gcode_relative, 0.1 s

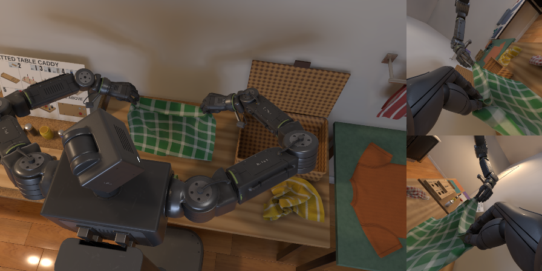R 492 -169 329, 17 40 -90, -7 92 39, 0, tips 14 32 105, 17 42 106, 7 41 106, -10 38 102, -23 40 92. L 491 104 331, 17 -40 -90, 7 92 -39, 0, tips 10 -32 105, 17 -40 105, 2 -41 106, -11 -38 102, -24 -40 92. Base. Camera -160 -248 1420, 45 6 -89, 14 -99 1

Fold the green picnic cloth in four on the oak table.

T1 G91 G1 X-4.8 Y0.0 Z7.0 A0.8 B1.0 C-0.1 S0.0
T2 G91 G1 X-4.4 Y-0.1 Z7.6 A-0.7 B0.7 C-0.1 S0.0
